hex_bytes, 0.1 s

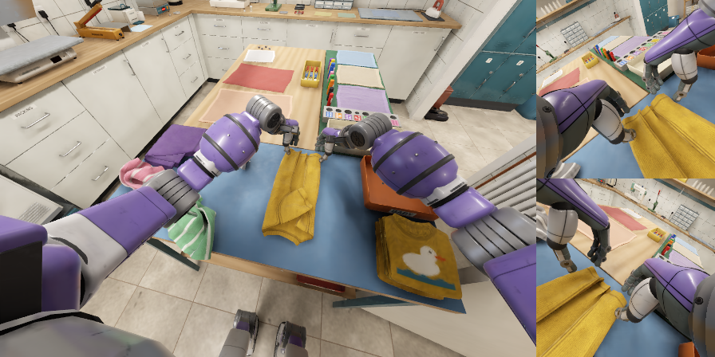R 186 457 451, -17 98 4, -5 -5 100, 35, tips 15 22 124, 21 72 125, 4 71 125, -13 72 122. L 82 443 471, 17 99 -4, -46 4 -89, 34, tips 15 -22 124, 21 -71 125, 4 -71 125, -13 -72 122. Base. Camera 501, 0 80 60, 100 0 0

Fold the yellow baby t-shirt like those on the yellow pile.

800800800800800800A408008008008008008008008008008008008008167F583E7FC8017E9A5F800800800800800800800800800800800800800800800
